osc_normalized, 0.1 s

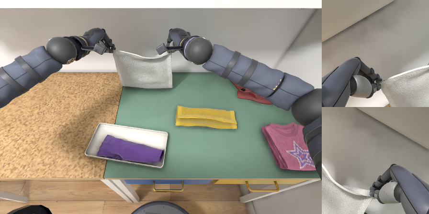R 697 23 1052, 47 29 -83, 83 19 53, 0, tips 14 42 125, 19 50 125, 4 52 126, -13 47 122, -28 49 109. L 679 258 1052, 51 -20 -83, -84 5 -53, 0, tips 15 -42 124, 23 -52 126, 4 -45 124, -13 -47 122, -28 -49 109. Base. Head 5 52. Camera 125 7 1403, 61 5 -79, 9 -100 0

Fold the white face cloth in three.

[-0.022, 0.014, -0.007, 0.000, 0.000, 0.000, 1.00, 0.000, 0.000, 0.000, 0.000, 0.000, 0.000, 0.000, 0.000, 0.000, 0.000, 0.000, 0.000, 0.000, 0.000, 0.000, -0.023, 0.020, -0.011, 0.000, 0.000, 0.000, 1.00, 0.000, 0.000, 0.000, 0.000, 0.000, 0.000, 0.000, 0.000, 0.000, 0.000, 0.000, 0.000, 0.000, 0.000, 0.000, 0.000, 0.000, 0.000, 0.000, 0.000]
